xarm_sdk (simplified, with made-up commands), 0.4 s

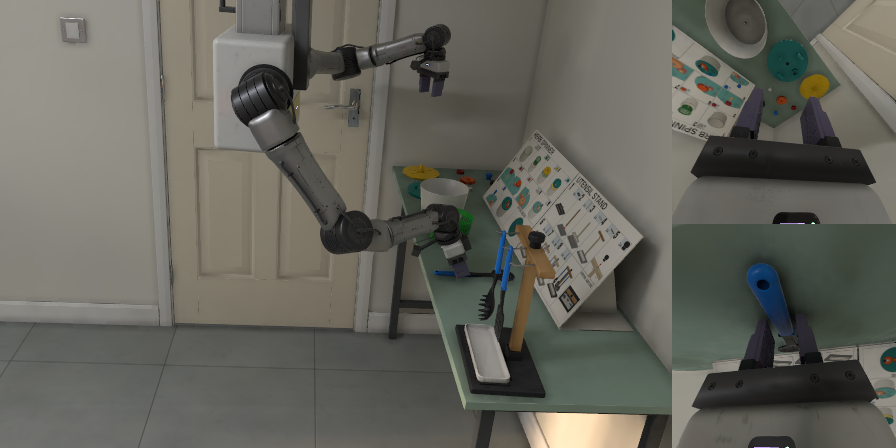R 577 -24 21, 42 5 -90, -11 99 0, 29. L 472 501 393, -1 1 -100, -66 75 1, 48. Base. Camera 317 -1765 932, -5 91 -42, 99 8 6
right.set_servo_cartesian([577.4, -23.7, 21.4, -180.0, 25.2, -173.5])
right.set_gripper_position(264)
left.set_servo_cartesian([471.9, 501.0, 393.3, 179.3, 0.0, -139.0])
left.set_gripper_position(436)
base.move(0.0, 0.0, 0.0)

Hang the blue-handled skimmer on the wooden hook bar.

right.set_servo_cartesian([577.5, -23.8, 21.6, -180.0, 25.2, -173.5])
right.set_gripper_position(2)
base.move(0.1, 0.0, 0.0)
